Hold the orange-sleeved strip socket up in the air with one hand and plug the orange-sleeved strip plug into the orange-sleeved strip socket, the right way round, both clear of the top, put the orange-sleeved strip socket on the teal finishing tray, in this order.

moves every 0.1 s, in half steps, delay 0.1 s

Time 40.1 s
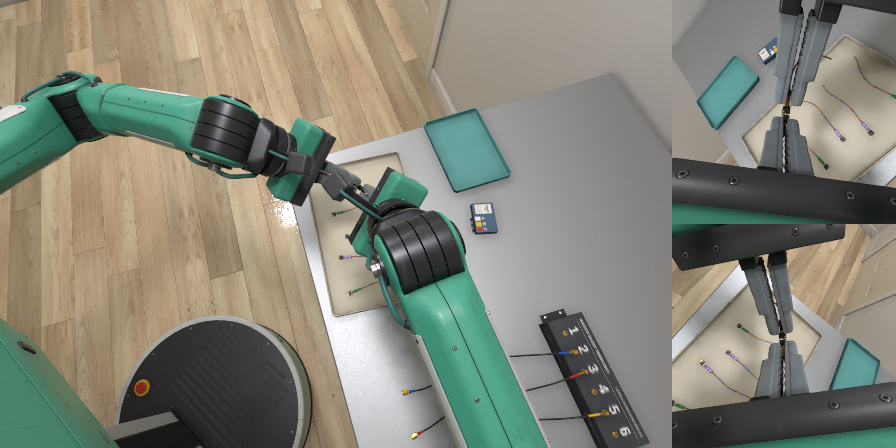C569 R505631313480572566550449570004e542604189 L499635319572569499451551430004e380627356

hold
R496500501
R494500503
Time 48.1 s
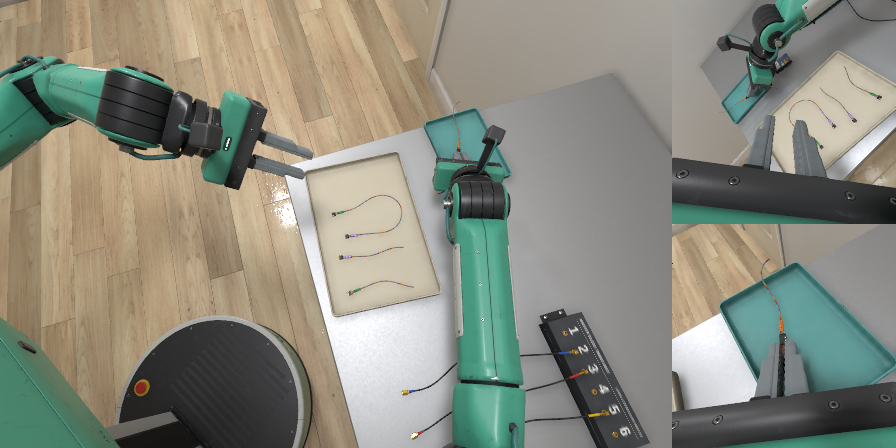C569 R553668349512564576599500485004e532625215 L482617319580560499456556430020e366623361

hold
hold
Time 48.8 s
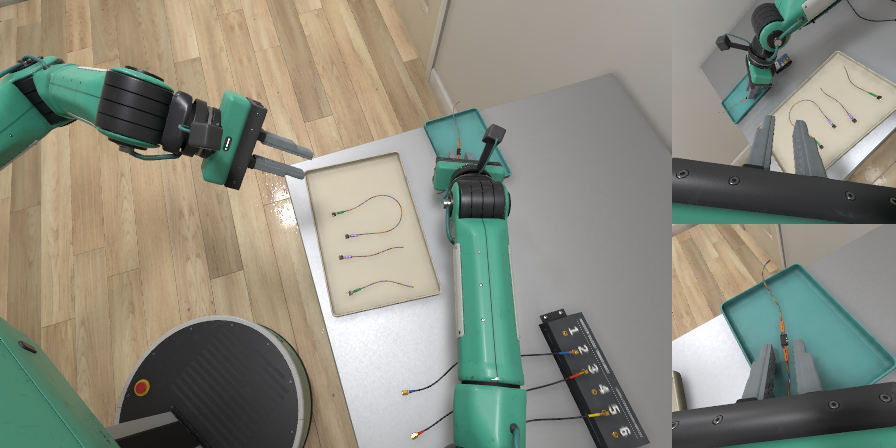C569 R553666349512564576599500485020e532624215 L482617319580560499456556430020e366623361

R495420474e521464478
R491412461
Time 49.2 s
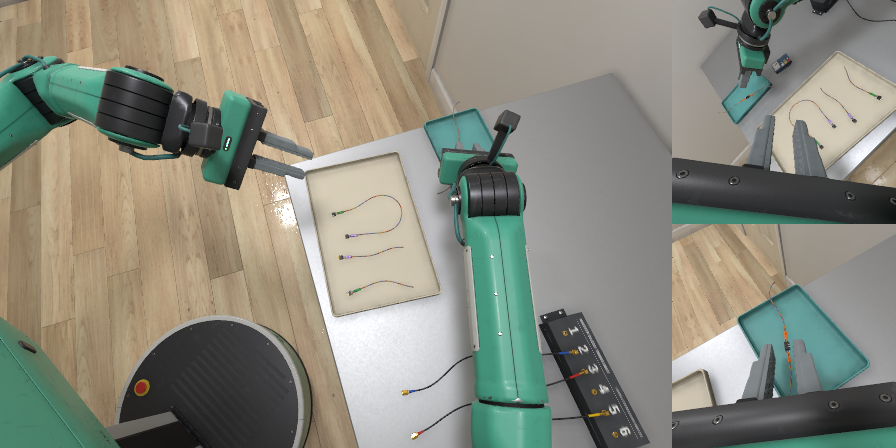C569 R552651344512564576599500485020e536618209 L482617319580560499456556430020e366623361

R491456461499500501500
R492476477
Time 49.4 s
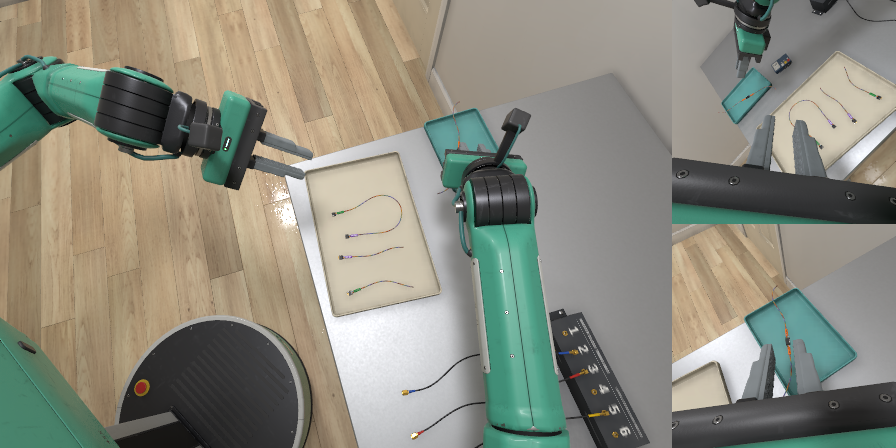C569 R551644338512564576599499485020e538615204 L482617319580560499456556430020e366623361

hold
R499498499
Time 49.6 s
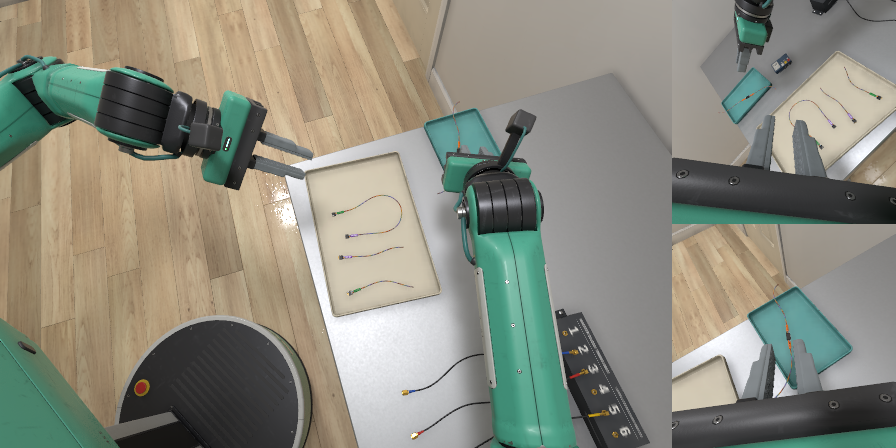C569 R550641335512564576599500484020e539614201 L482617319580560499456556430020e366623361

hold
hold
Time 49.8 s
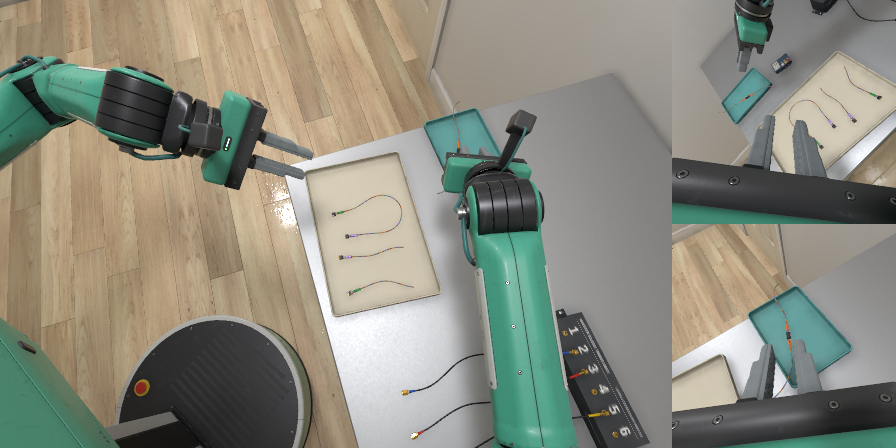C569 R550641335512564576599500484020e539614201 L482617319580560499456556430020e366623361

hold
hold
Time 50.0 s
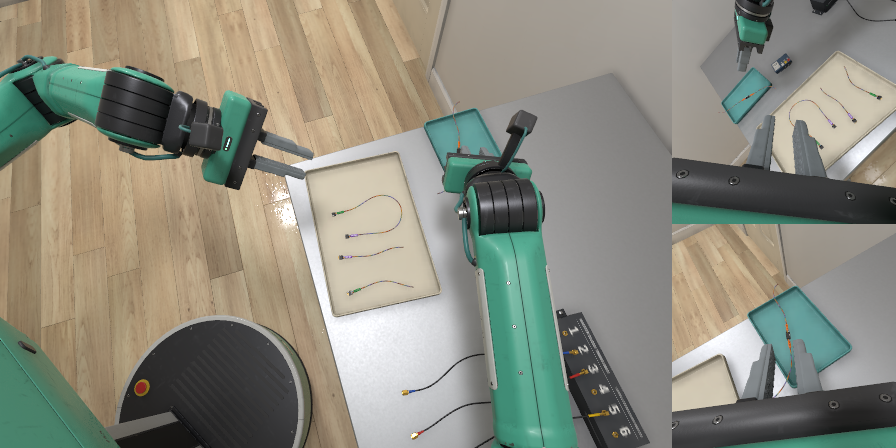C569 R551641335512564576599500484020e539614201 L482617319580560499456556430020e366623361

hold
hold
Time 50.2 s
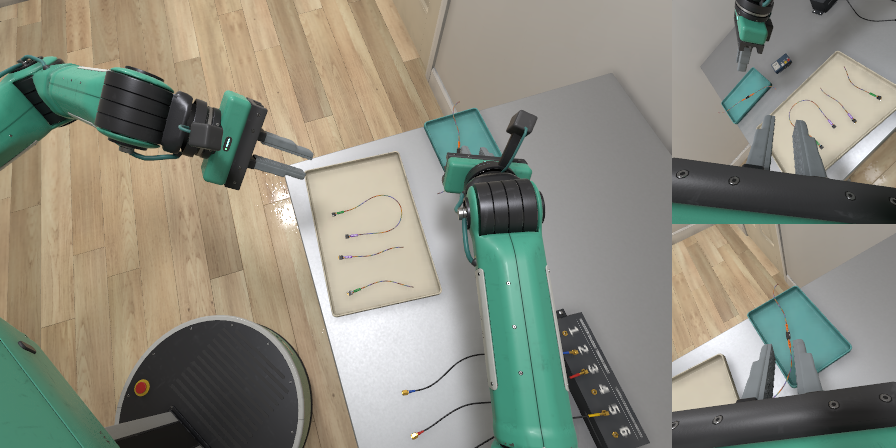C569 R551641335512564576599500485020e539614201 L482617319580560499456556430020e366623361

hold
hold
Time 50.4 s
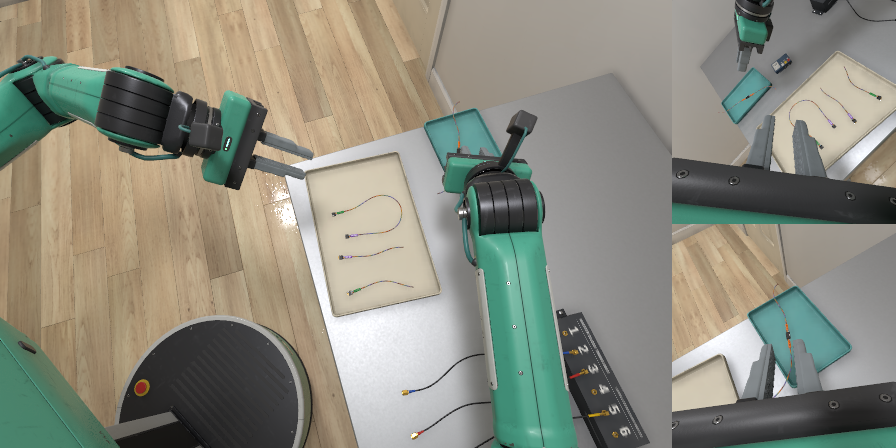C569 R551641335512564576599500484020e539614201 L482617319580560499456556430020e366623361

hold
hold
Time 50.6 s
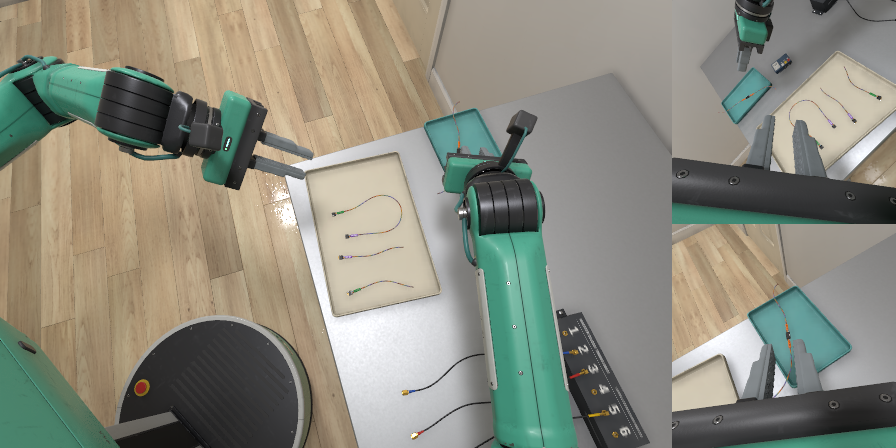C569 R551641335512564576599500484020e539614201 L482617319580560499456556430020e366623361

done
